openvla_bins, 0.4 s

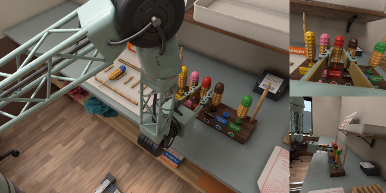R 250 -20 946, 65 -51 57, 76 45 -47, 37. Camera 1622, -7 -67 -74

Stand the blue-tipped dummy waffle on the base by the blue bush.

128 128 128 128 128 128 75
